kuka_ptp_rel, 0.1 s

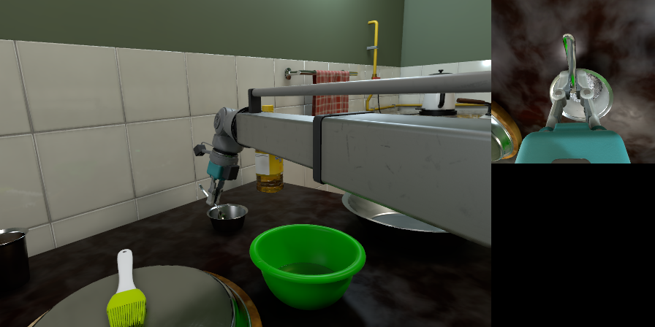R joints 68 256 258 16 -81 152, 474 -932 823, 30 -4 -95, -63 -75 -17, 5. Torso joints 509. Camera 393 -199 1076, 0 -98 -22, -100 2 -5

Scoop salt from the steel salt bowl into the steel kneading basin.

GRIP(0.1)
